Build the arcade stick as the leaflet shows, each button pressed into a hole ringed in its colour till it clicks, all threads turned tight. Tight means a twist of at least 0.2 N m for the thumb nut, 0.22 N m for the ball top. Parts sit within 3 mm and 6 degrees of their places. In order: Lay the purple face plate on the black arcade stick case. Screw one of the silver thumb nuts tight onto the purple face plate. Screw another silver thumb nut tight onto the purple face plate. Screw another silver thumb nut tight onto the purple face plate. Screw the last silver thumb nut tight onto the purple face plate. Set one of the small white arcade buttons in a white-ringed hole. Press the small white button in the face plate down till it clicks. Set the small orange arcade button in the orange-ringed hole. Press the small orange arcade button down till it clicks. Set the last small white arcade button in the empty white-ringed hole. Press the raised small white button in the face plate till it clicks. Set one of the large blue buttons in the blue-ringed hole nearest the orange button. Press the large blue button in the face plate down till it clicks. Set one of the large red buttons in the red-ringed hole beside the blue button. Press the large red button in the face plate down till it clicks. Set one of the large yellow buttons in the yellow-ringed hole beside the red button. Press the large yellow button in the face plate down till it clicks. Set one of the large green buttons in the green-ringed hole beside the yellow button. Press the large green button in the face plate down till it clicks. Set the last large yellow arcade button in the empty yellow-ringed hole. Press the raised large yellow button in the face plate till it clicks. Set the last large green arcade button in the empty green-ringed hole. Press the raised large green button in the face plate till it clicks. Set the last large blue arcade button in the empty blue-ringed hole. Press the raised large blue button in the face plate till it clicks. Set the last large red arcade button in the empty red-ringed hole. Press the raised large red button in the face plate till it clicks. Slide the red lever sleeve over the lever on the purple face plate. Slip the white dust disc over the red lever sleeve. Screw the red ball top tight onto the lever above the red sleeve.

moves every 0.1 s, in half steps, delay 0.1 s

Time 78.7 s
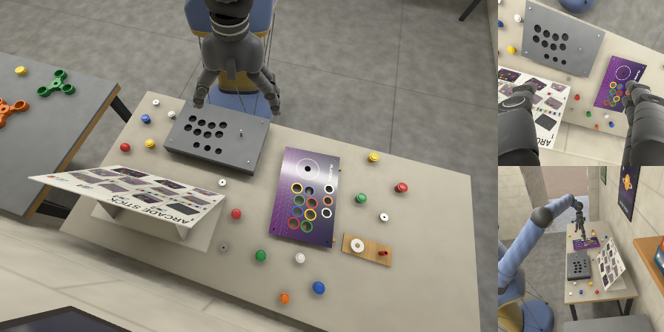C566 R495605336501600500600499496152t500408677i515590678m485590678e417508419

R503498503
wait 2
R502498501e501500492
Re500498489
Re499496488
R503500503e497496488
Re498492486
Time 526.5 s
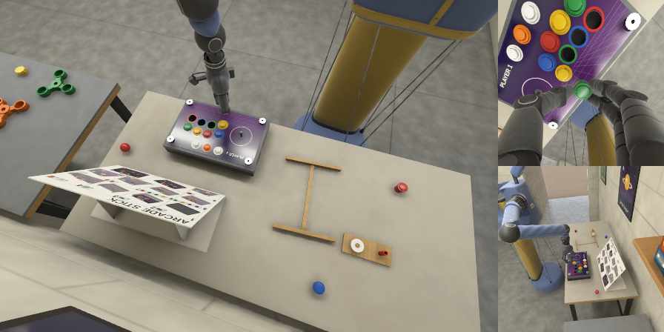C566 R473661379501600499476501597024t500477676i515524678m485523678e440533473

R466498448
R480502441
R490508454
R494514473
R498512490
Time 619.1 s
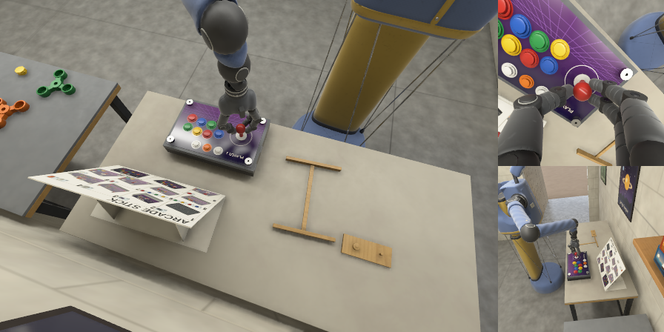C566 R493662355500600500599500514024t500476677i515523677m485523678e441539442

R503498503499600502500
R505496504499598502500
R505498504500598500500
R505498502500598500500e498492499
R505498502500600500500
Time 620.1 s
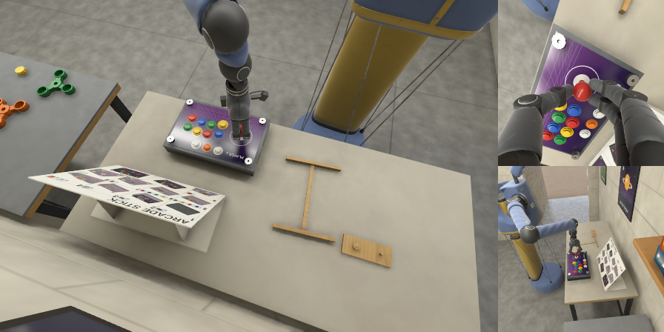C566 R493662356500600500500500400024t500476677i515523677m485523678e441542443

R506498501500596500500e500504500
R506498501500580500500
R504496500500558500500
R504496502500532500500
R504498502
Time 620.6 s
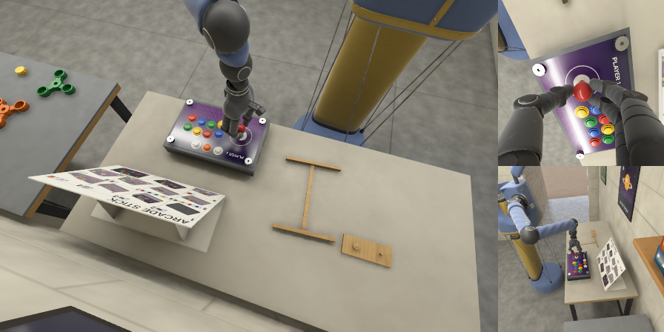C566 R494662356500600500434500425024t500476676i515523678m485524678e441543444

hold
R504496502502500501500
hold
hold
R502498501500496500500t500505498i500496499m500494498
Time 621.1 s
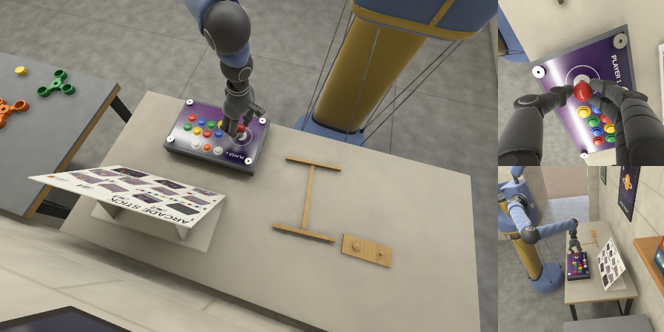C566 R494662356500600500434500425024t500477676i515523678m485524678e441543443

R502498501500490500500t500502500i500499500m500498500
R502496501500472500500t500499500i500501500m500501500
R502498501500450500500t500498500i500503500m500503500
R502498501500428500500t500497500i500504500m500504500e499492502
R500498500500412500500t500495500i500504500m500505500
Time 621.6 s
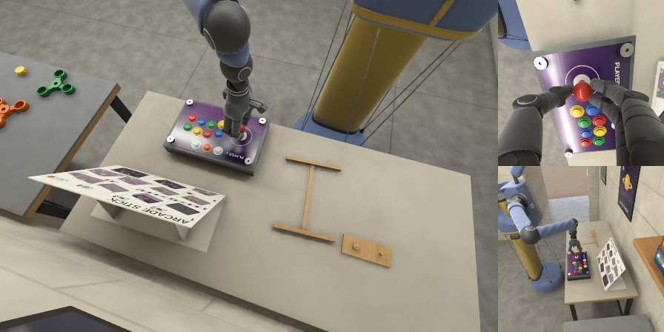C566 R494662356500600500464500407030t500474677i515526678m485527678e441543443

R500496500500406500500
R501496503501402498500t500497500m500501500e498496504
R502496501501402498500
R500496500500404500500
R500498500500404500500e500496500
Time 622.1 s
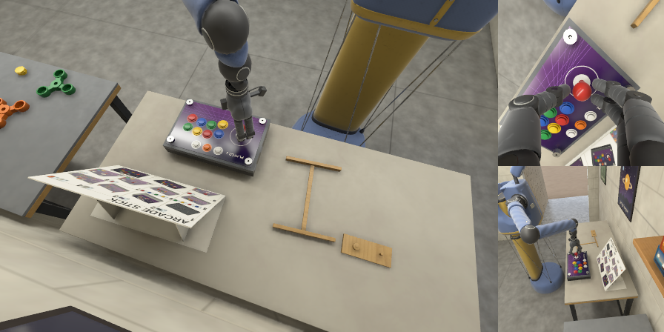C566 R493662356500600500548500412037t500469677i515529678m485529678e441541443

R500498500500404500500
R503496499500402500500e497492501
R503498499500402500500
R503496499500402500500e501494498
R503498499500402500500
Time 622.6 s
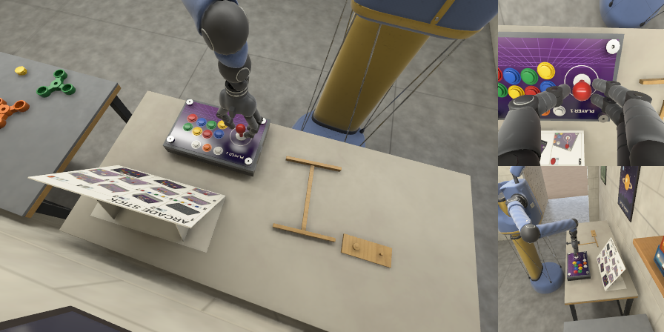C566 R493662355500600500598500482037t500469677i515529678m485529678e441539442

R503496499500402500500e501494498
R503496499500404500500
R504498500500402500500e501492498
R504498500501404498500
R503496499501404498500
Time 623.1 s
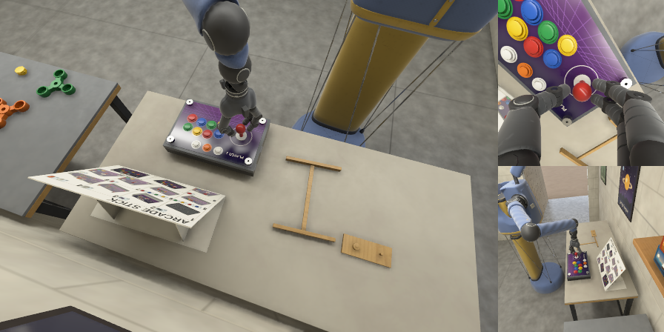C566 R493662355500600500576500565037t500469677i515529678m485529678e442537440

R503496499500404500500e499492497
R504496500500400500500
R506496501500398500500
R505500502500398500500e501496503
R504496502498400499500
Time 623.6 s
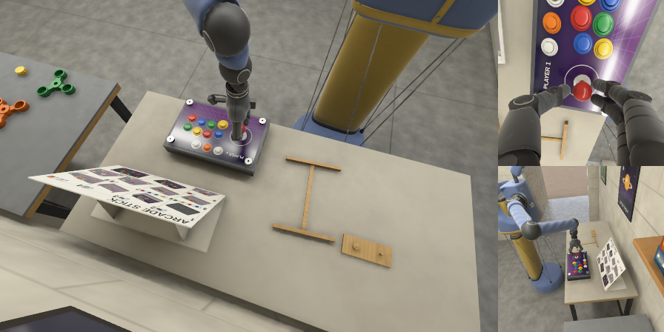C566 R493662355500600500496500600037t500469677i515529678m485529678e442535439

R504496502498400499500e501492503
R504494502500402500500
R504498502500402500500
R505500502501402498500e500494500
R504496502501402498500
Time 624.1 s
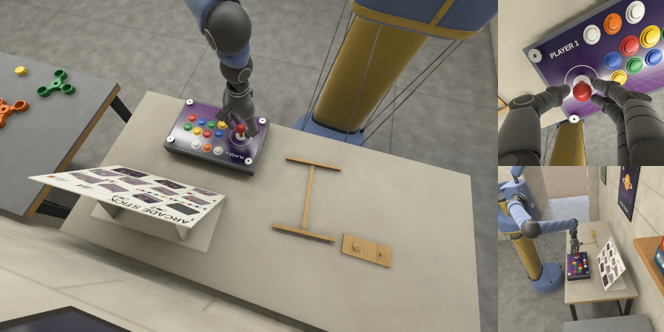C566 R494662355500600500419500559037t500469677i515529678m485529678e442533439

R504496502500404500500
R503498503500404500500e500494500
R503496503500408500500
R502496501500422500500
R502498501500444500500
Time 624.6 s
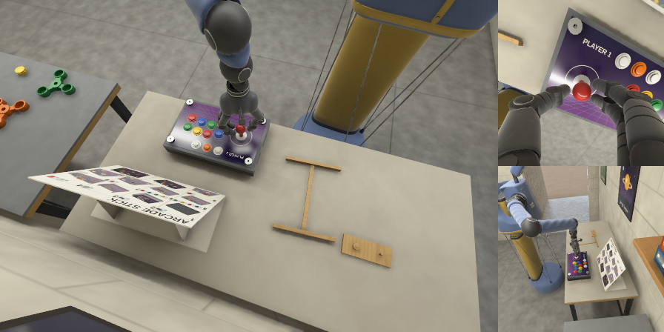C566 R494662355500600500402500480037t500469677i515529678m485529678e442530438

R502496501500470500500
hold
hold
R504498502500502500500t500502500i500499500m500498500
R505498502500504500500t500506500i500495500m500495500
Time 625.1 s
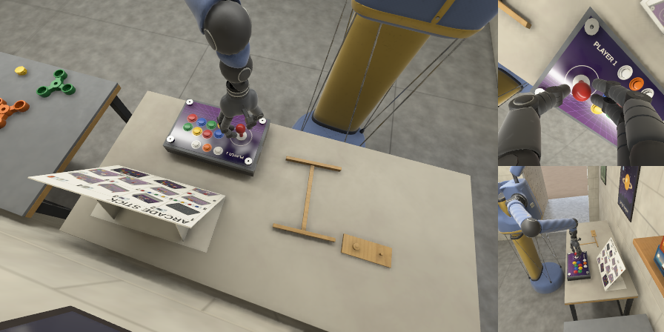C566 R494662355500600500405500468036t500470677i515529678m485529678e442530438

R505496502500508500500m500495500
R504496502500514500500t500506500i500495500m500495500
R502496501500532500500t500504500i500495500m500495500
R502496501499556502500t500503499i500498499m500498499
R503498499499578502500t500506497i500497498m500496498e498506504
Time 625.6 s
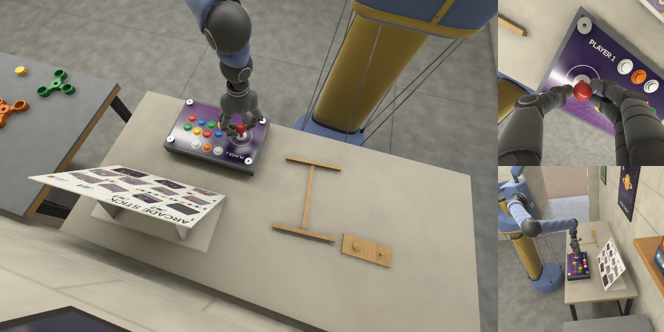C566 R494662355500600500400500491026t500475677i515524678m485524679e442531438

R503498499500594500500t500509496i500495498m500494498
R503498499500598500500
R503496499499600502500t500509497
R502496501499600502500i500494498m500494498e500510504
R500496500499602502500
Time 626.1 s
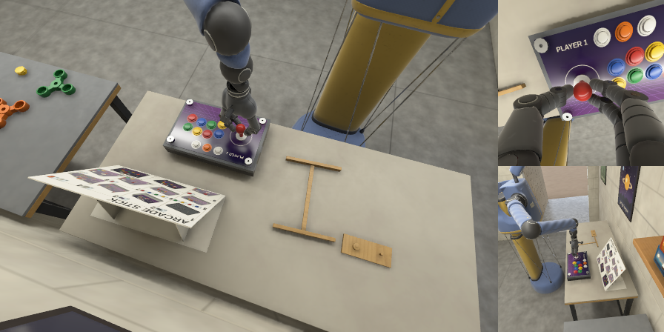C566 R494662355500600500430500571024t500477676i515524677m485523678e442534439

R500496500500602500500
R500496500500600500500
R502496501500600500500
R502496501499602502500
R501496503499600502500e501498503
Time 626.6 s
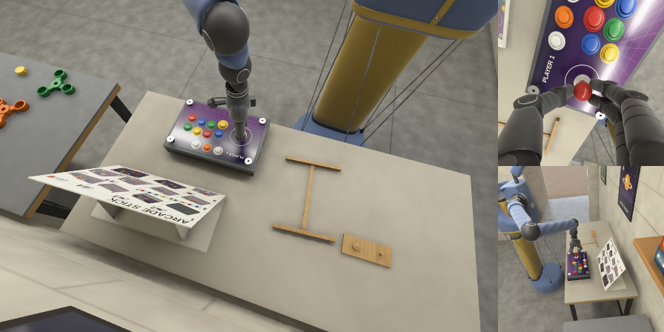C566 R493662354500600500514500599024t500476676i515523677m485523678e441538441

R501496503499600502500
R501496503500600500500
R501496503500600500500
R501498503502600501500e498508504
R503496503502600501500
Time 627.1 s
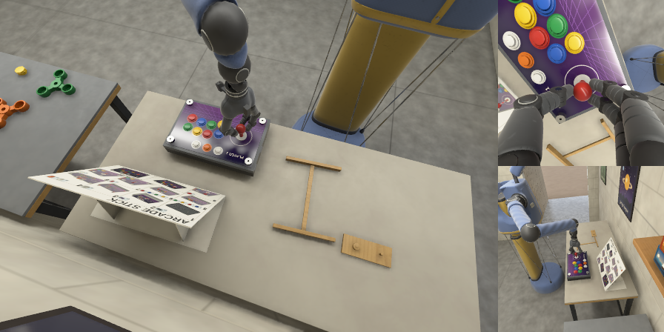C566 R493662355500600500582500557024t500477676i515523677m485523678e441538441

R503496503499600502500e498506505
R503498503499600502500
R503496503500600500500
R505496504500600500500e498506505
R505498504499600502500
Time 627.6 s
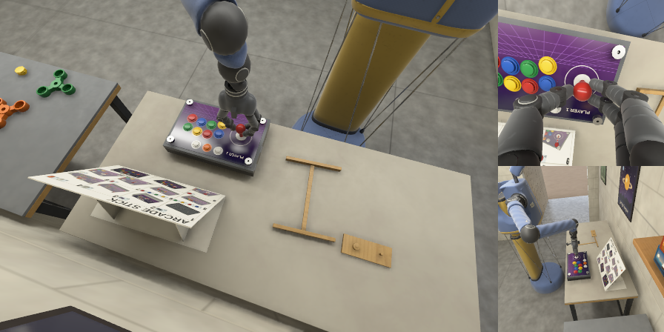C566 R493662355500600500592500461024t500476676i515523677m485523678e441540442

R505496504499600502500
R505496502500598500500e499510506
R505498502500598500500
R505498502500596500500
R505496502500598500500
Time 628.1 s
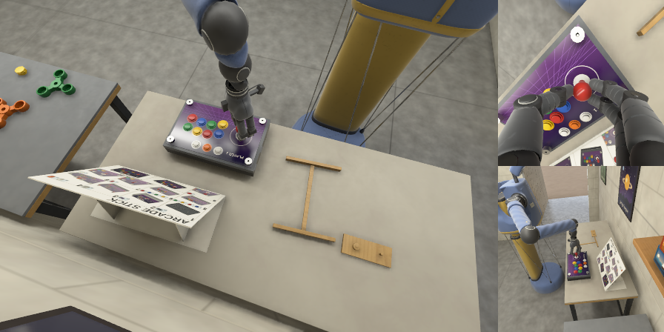C566 R493663356500600500536500407024t500477676i515523677m485523677e441542443

R506496501500596500500
R506498501500596500500e501500498
R506496501500594500500
R506496501500582500500
R504496500500564500500
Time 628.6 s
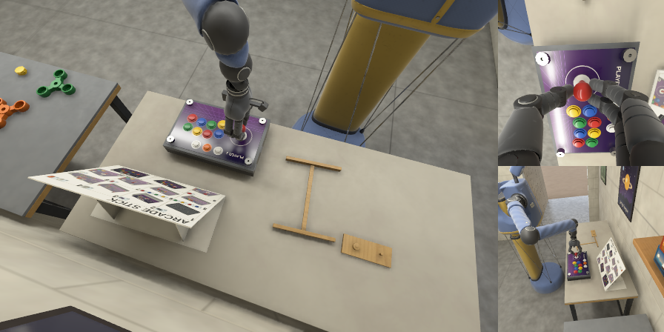C566 R494663356500600500447500415024t500477676i515524677m485523678e441544444

R504496500500538500500
hold
Rt500507498i500496500m500495499
R504496502500500500500i500495499m500494498
Rt500508497
Rt500506498i500495499m500495499
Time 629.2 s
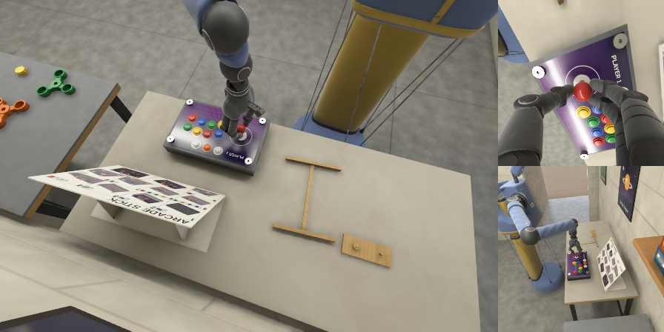C566 R494662356500600500434500425024t500477676i515524678m485524678e441545444

R504498502500496500500t500502500i500498500m500498500
R502498501500490500500t500499500i500501500m500501500
R502498501500474500500t500498500i500502500m500502500e500494500
R502498501500454500500t500497500i500503500m500503500
R502496501500430500500t500496500i500504500m500504500
R500496500500414500500i500502500m500504500
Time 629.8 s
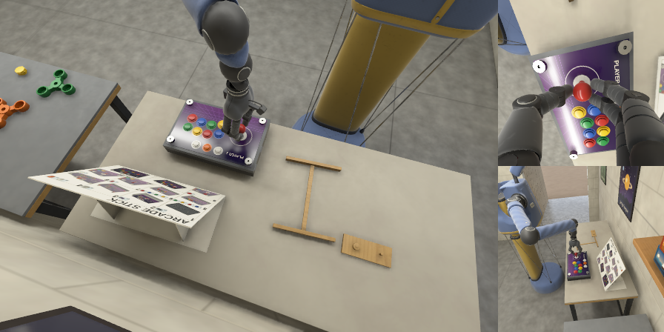C566 R494663356500600500455500411030t500474677i515527678m485526678e441544444

R500496500500406500500t500497500i500501500m500502500e500492500
R501498503500404500500t500498500i500501500
R502496501500402500500t500498500
R501498503500404500500e500492500
R500496500500404500500
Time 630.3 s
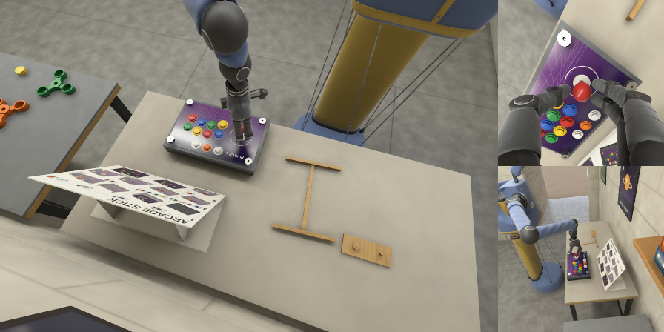C566 R493662356500600500538500408037t500470677i515529678m485529678e441542443

R500496500500402500500
R503498499500402500500
R503498499500402500500e500494496
R503498499500402500500
R503496499500404500500
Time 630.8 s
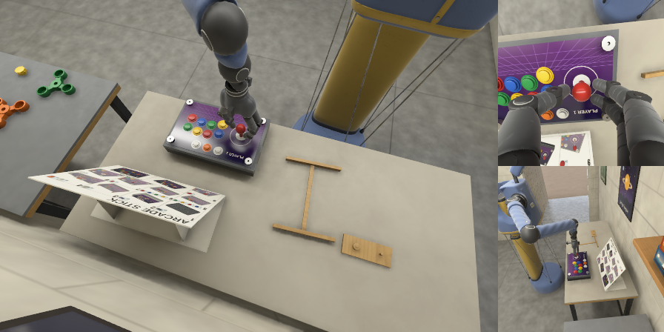C566 R493663355500600500596500472037t500469677i515529678m485529678e441540442

R502496501500406500500e500494500
R503496499500402500500
R503496499500402500500
R504498500500402500500e502496496
R504498500500402500500
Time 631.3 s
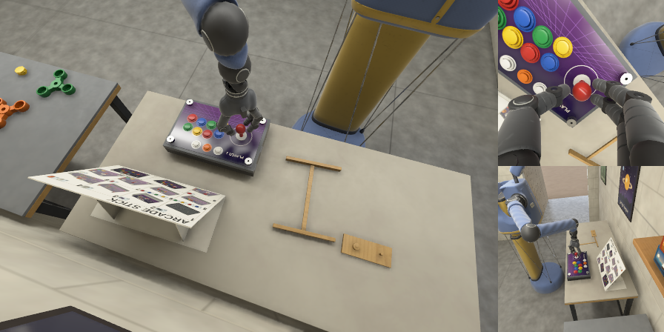C566 R493662355500600500583500556037t500469677i515529678m485529678e441538441

R504496500500400500500e498490499
R504494500500398500500
R504498500500400500500
R504500502501400498500e498494504
R504496502499398497500
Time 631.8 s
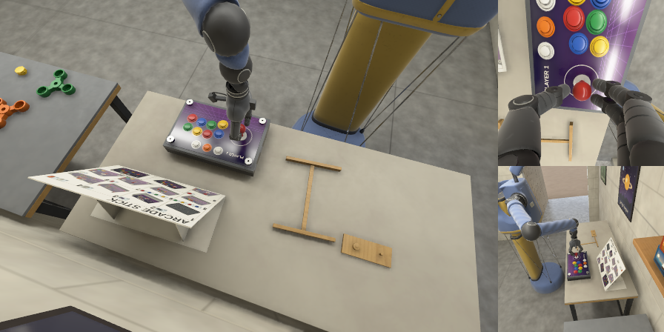C566 R493663355500600500506500600037t500469677i515529678m485529678e442536439

R504496502498400499500
R505496502500400500500e502492496
R504496502500400500500
R504496502500400500500
R503496503500398500500e499492502
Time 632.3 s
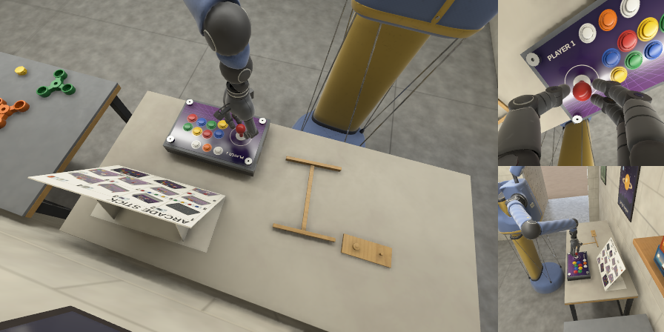C566 R494662355500600500424500566037t500469677i515529678m485529678e442534439

R503498503500400500500
R503498503500402500500
R503500503501410498500e501498503
R502496501500426500500
R502496501500450500500
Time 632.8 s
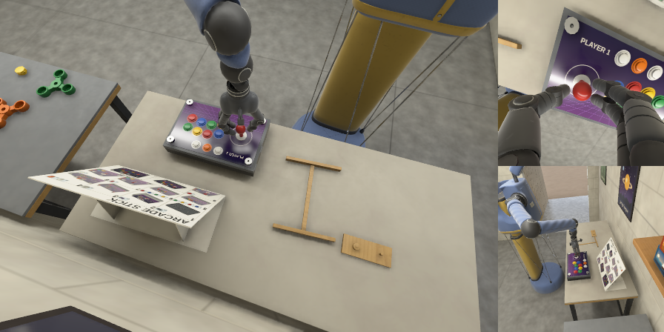C566 R494663355500600500401500485037t500469677i515529678m485529678e442532438

R504494502500476500500
hold
R504496502500500500500
R503496499
Rt500505500i500495500m500495500
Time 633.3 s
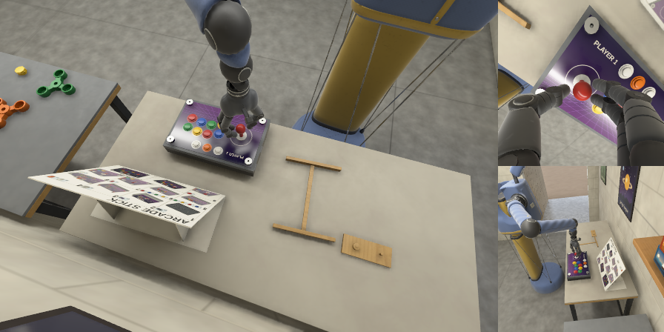C566 R494662356500600500405500469037t500469677i515529678m485529678e442531438

R504498500500502500500
R505496502500506500500t500505500i500495500m500495500
R505496502500508500500t500505500i500495500m500495500
R504496502500520500500t500501500i500499500m500499500e500496500
R504498500499542502500t500503499i500498499m500497499
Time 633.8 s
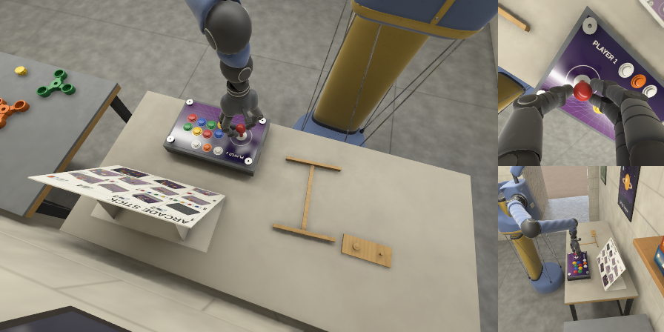C566 R494662355500600500403500476026t500476677i515524678m485525679e442531438

R504498500499566502500t500506498i500495498m500495498
R504498500500584500500t500507497m500493497
R503498499500596500500t500507497i500494498m500492497
R503496499500600500500e500510504
R502496501499600502500t500506498m500493498
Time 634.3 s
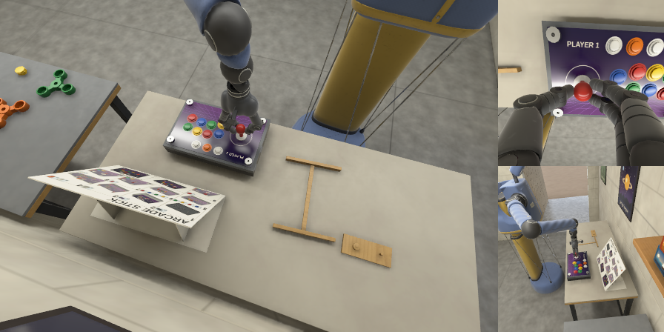C566 R494663355500600500413500549024t500477676i515524678m485524678e442533438

R502496501499600502500
R502496501500602500500e498508504
R502496501500600500500
R502498501500600500500
R502498501499600502500e499512508
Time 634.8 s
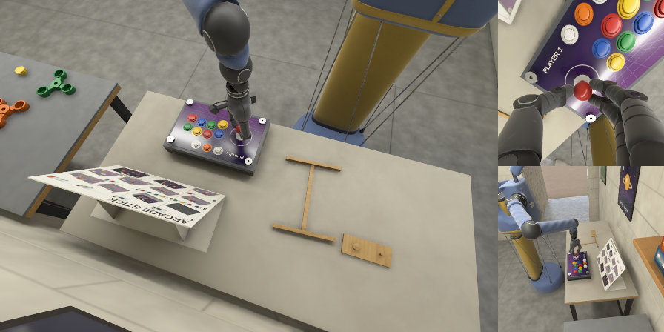C566 R494662354500600500477500597024t500477676i515523677m485524678e442534439

R501498503499600502500
R501498503500600500500
R501498503500600500500
R501498503500600500500
R501498503500600500500
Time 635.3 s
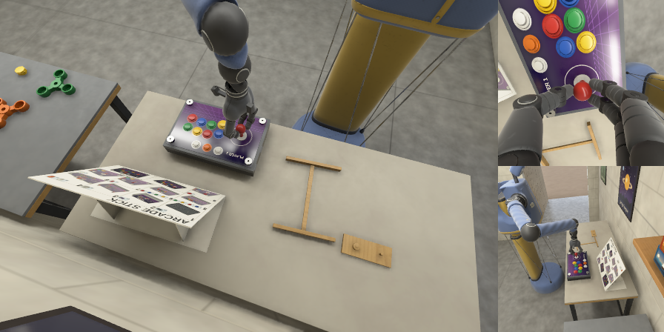C566 R493662355500600500570500572024t500476676i515523677m485523677e441539441

R503498503502600501500
R503498503501600503500e498498499
R503498503499600502500
R503498503499602502500e498500505
R503498503500600500500
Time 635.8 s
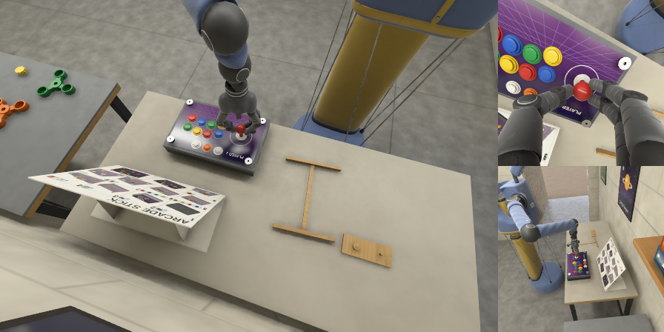C566 R493663355500600500599500488024t500476676i515523677m485523677e441540442

R503498503500600500500
R505498504500600500500
R505498504500598500500e499508506
R505498502500596500500
R505498502500596500500
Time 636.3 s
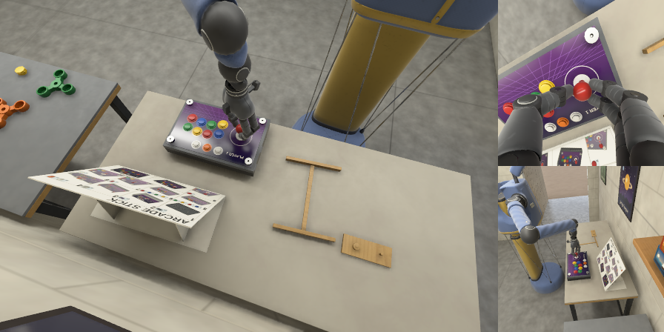C566 R493663356500600500553500415024t500476676i515523677m485523677e441542443

R505498502500598500500
R505498502500596500500e501502498
R506498501501596503500
R506498501501596503500
R504498500500592500500
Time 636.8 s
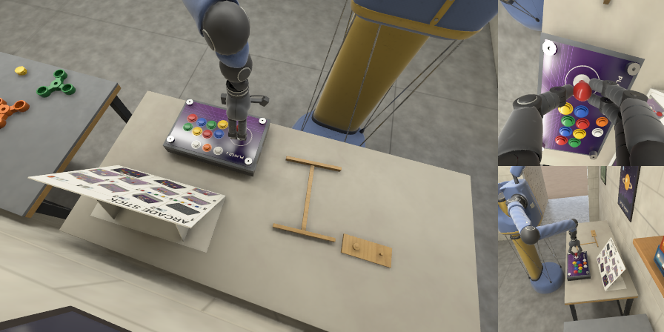C566 R494663356499600500468500405024t500476676i515523677m485523677e441543443

R504498500498576499500e500504504
R504498500500554500500
R504498500500528500500
hold
hold
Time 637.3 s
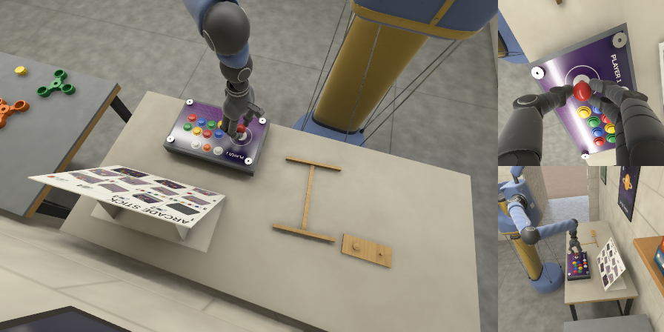C566 R494663356500600500432500427024t500476676i515523677m485523677e441544443

R502498501500494500500i500497499m500496499
R502496501500488500500t500503499i500499500m500498500
R502496501500472500500t500499500i500501500m500501500
R502498501500450500500t500498500i500502500m500502500
R502498501500426500500t500497500i500503500m500503500
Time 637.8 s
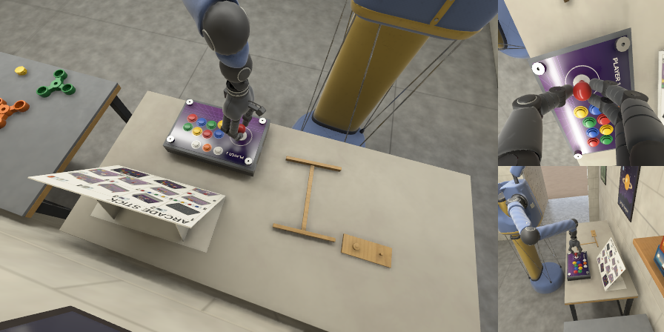C566 R494663356500600500449500414027t500475676i515525678m485525678e441544443

R502496501500412500500t500496500i500503500m500504500e500492500
R502496501500404500500
R502496501500402500500t500498500i500502500
R499498502500402500500t500498500i500502500m500501500e500494500
R500496500500402500500m500501500
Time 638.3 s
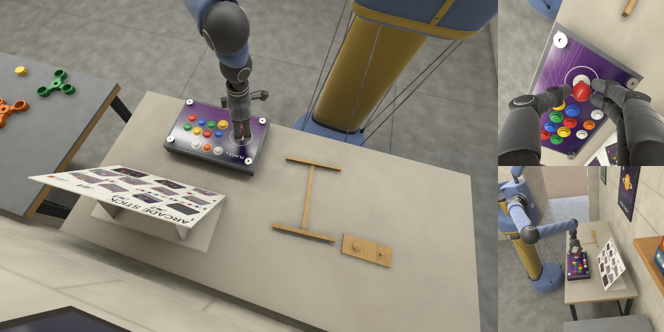C566 R493663356500600500531500405035t500470676i515528678m485528678e441542443

R501496498500402500500
R502498501500402500500e499496502
R502498501500402500500
R503496499500404500500
R503496499500404500500e501492498
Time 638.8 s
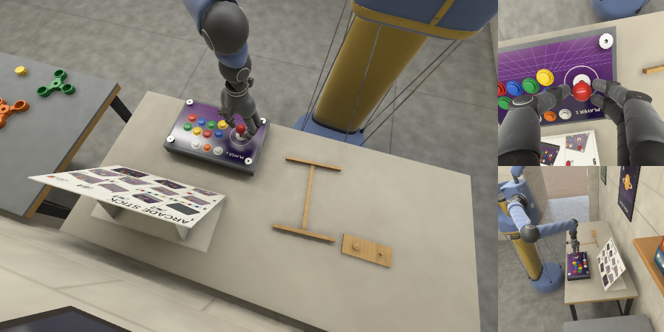C566 R493663355500600500590500456037t500469676i515529678m485529678e441540442

R503496499500402500500
R503496499500402500500
R504498500500402500500e501496498
R504498500500404500500
R504496500500404500500
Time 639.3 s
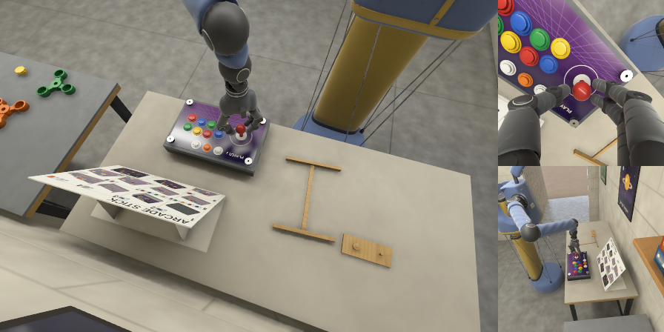C566 R493663355500600500587500550037t500469676i515529678m485529678e441538441

R504496500500402500500e501494498
R504498500500402500500
R504498500500402500500e501492498
R504498502500402500500
R504496502500404500500e500490500
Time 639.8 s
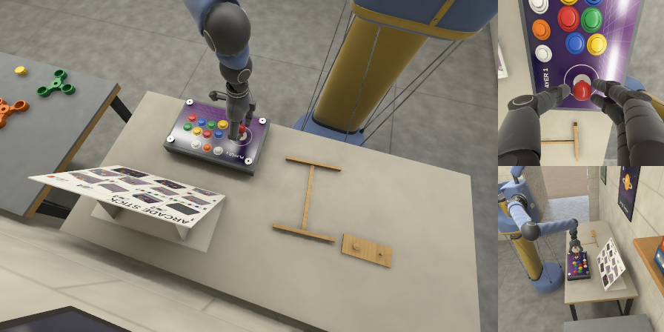C566 R493663355500600500515501599037t500469676i515529678m485529678e442536440

R505496502501402498500
R505496502500402500500
R505498502500402500500e500496500
R504496502500402500500
R504496502500402500500
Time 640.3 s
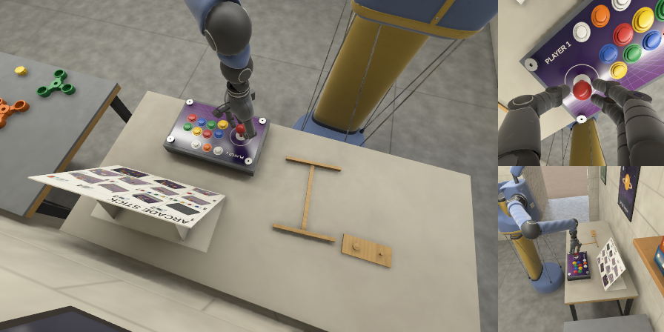C566 R494662355500600500433500574037t500469676i515529678m485529678e442534439

R503498503500402500500e500490500
R503498503500402500500
R504496502500402500500
R503498503501406498500
R503496503501420498500e501494503
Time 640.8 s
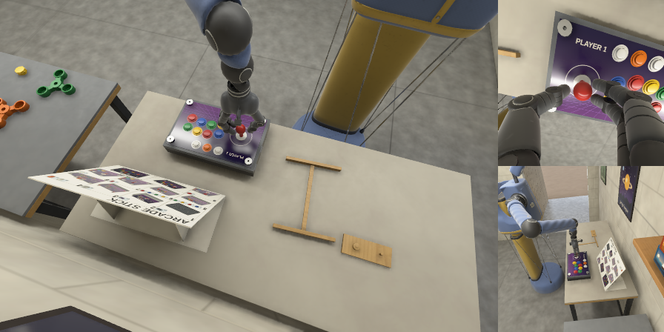C566 R494663355500600500400500494037t500469676i515529678m485529678e442532438

R503498503500438500500
R504496502500464500500
hold
hold
hold
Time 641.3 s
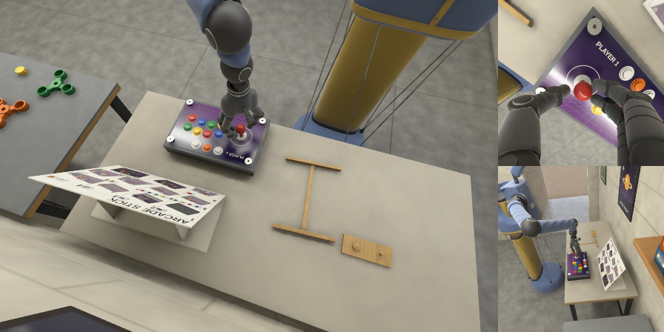C566 R494663356500600500406500466037t500469676i515529678m485529678e442531438

R502498501500502500500t500504500i500496500m500496500
R502498501499504502500
R502498501499506502500t500504500i500496500m500496500
R504498502500512500500t500504500i500496500m500496500
R504498502500534500500t500504500i500496500m500496500
R503496499500556500500t500504500i500501500m500501500
